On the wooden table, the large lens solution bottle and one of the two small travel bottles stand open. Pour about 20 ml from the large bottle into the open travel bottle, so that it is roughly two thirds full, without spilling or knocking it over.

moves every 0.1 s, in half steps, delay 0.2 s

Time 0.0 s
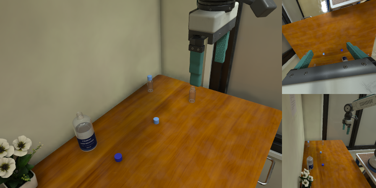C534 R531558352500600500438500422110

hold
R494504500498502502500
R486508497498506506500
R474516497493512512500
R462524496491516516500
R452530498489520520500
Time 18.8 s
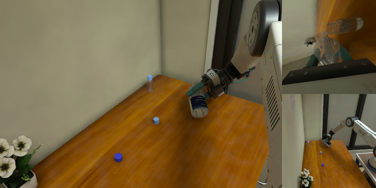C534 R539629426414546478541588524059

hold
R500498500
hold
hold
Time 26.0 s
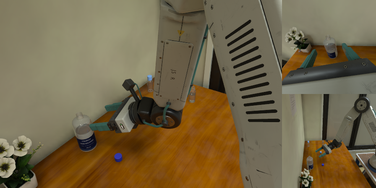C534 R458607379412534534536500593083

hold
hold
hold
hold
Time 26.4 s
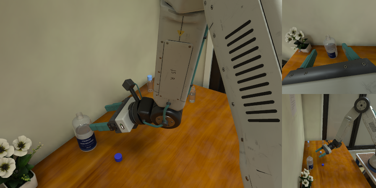C534 R458607379412534534536500593083

hold
hold
hold
hold
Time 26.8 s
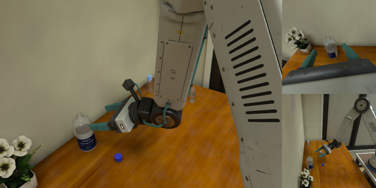C534 R458607379412534534536500593083

hold
hold
hold
hold
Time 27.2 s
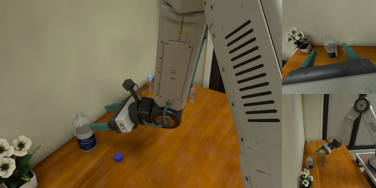C534 R458607379412534534536500593083

done
